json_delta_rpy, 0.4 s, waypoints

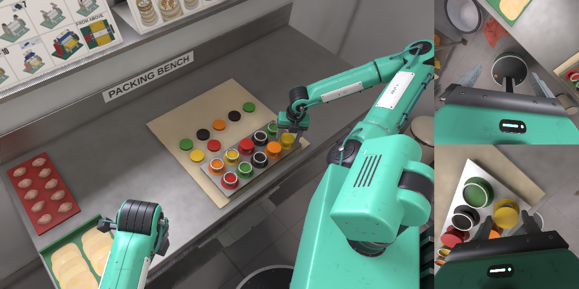R 256 -524 65, 0 1 -100, -96 -26 0, 66. L 482 134 261, 0 0 -100, 0 -100 0, 110. Base. Camera 261 348 1083, 19 -57 -80, -94 -35 3

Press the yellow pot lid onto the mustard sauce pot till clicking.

{"right": {"position": {"x": 0.0, "y": 1.2, "z": 14.9}, "rotation": {"roll": 0.9, "pitch": 0.2, "yaw": 0.0}}, "left": {"position": {"x": 0.7, "y": 0.4, "z": -0.3}, "rotation": {"roll": -0.1, "pitch": -0.1, "yaw": 0.0}}, "base": {"forward": 0.0, "left": -0.1, "turn_left": 0.0}}
